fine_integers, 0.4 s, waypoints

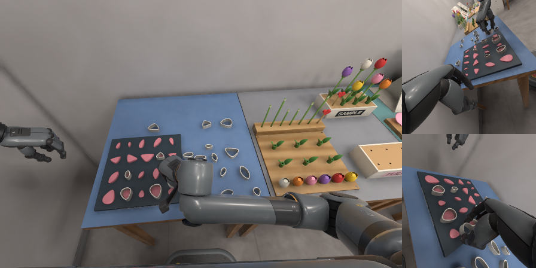R 364 84 64, 0 1 -100, 78 62 1, 13, tips 17 25 123, 25 65 125, 6 45 65, -13 42 58. L 438 465 117, 0 0 -100, -45 89 0, 14, tips 16 -25 124, 25 -67 125, 6 -44 74, -13 -40 67. Base. Head -2 52. Camera 125 -2 618, 61 -2 -79, -3 -100 0
36373,8435,6389,-13603,-28276,-184,1337,1678,2510,12328,2516,6535,12519,560,4459,6549,-1346,4221,5819,43843,46460,11704,-7222,30570,-26,1404,1643,-2500,12406,2532,-6707,12547,560,-4401,7438,-1308,-3999,6664,0,0,0,-298,9093

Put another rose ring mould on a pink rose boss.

34752,8776,5581,-12825,-28547,-124,0,1772,2994,12249,2520,5967,12389,560,4468,6551,-1325,4146,5881,43838,46433,11666,-7226,30568,10,1429,1634,-2511,12405,2594,-6710,12551,560,-4402,7449,-1329,-3997,6591,-1,0,-1,-327,9081
